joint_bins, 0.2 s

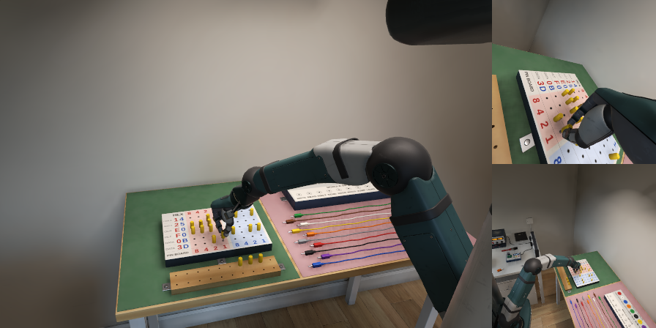R joints -41 31 93 19 0, 527 430 68, 0 0 -100, 75 66 0, 1, tips 15 35 124, 16 56 125, 7 45 63. Torso joints 488. Camera -274 411 692, 89 -5 -45, -4 -100 3

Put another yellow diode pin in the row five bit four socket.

128 130 129 124 128 1 128 128 128 128 128 128 128 128 128 128
